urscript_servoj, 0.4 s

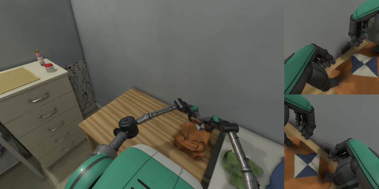R joints 99 19 -72 56 66 -53 26, 780 -55 98, 11 21 -97, 96 23 16, 33, tips 14 21 124, 21 68 125, 4 69 125, -13 69 122, -27 71 109. L joints 97 19 -66 57 61 -55 26, 780 57 100, 13 -21 -97, -96 21 -17, 33, tips 15 -21 124, 21 -69 126, 4 -69 125, -13 -69 121, -28 -71 109. Torso joints 128. Base. Camera 48 -37 812, 62 47 -63, 62 -79 3
servoj([1.7344, 0.3375, -1.2504, 0.9703, 1.1579, -0.9176, 0.4460]) # right
rq_move(167) # right
set_thumb([0.014, 0.021, 0.124]) # right
set_index([0.021, 0.068, 0.125]) # right
set_middle([0.004, 0.069, 0.125]) # right
set_ring([-0.013, 0.069, 0.122]) # right
set_little([-0.027, 0.071, 0.109]) # right
servoj([1.6869, 0.3332, -1.1535, 0.9924, 1.0683, -0.9539, 0.4537]) # left
rq_move(167) # left
set_thumb([0.015, -0.021, 0.124]) # left
set_index([0.021, -0.069, 0.126]) # left
set_middle([0.004, -0.069, 0.125]) # left
set_ring([-0.013, -0.069, 0.121]) # left
set_little([-0.028, -0.071, 0.109]) # left
set_torso([0.128])
set_base([0.000, 0.000, 0.0000])

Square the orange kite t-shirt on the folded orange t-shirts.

servoj([1.7746, 0.3180, -1.2216, 0.9345, 1.1950, -0.9769, 0.4128]) # right
rq_move(168) # right
set_thumb([0.015, 0.023, 0.124]) # right
set_index([0.021, 0.071, 0.125]) # right
set_middle([0.004, 0.070, 0.125]) # right
set_ring([-0.013, 0.071, 0.122]) # right
set_little([-0.027, 0.073, 0.109]) # right
servoj([1.7337, 0.3201, -1.1395, 0.9677, 1.1032, -1.0066, 0.4371]) # left
rq_move(169) # left
set_thumb([0.015, -0.023, 0.124]) # left
set_index([0.021, -0.070, 0.126]) # left
set_middle([0.004, -0.070, 0.125]) # left
set_ring([-0.013, -0.071, 0.121]) # left
set_little([-0.028, -0.073, 0.109]) # left
